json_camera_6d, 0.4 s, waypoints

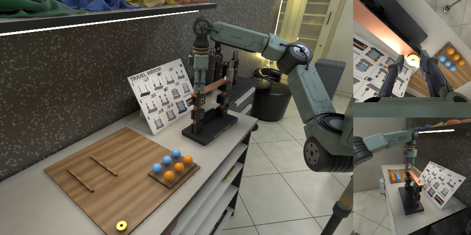R 94 -130 967, -1 87 50, 0 50 -87, 38. Base. Camera 625, 1 -87 -50
{"arm": {"position": [0.094, -0.130, 0.967], "rotation": [1.000, 0.007, 0.006, 0.002, 0.497, -0.868], "gripper": 0.038}, "base": [0.000, 0.000, 0.000]}

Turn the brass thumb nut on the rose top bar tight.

{"arm": {"position": [0.095, -0.130, 0.967], "rotation": [0.766, -0.317, 0.559, 0.642, 0.382, -0.665], "gripper": 0.038}, "base": [0.000, 0.000, 0.000]}
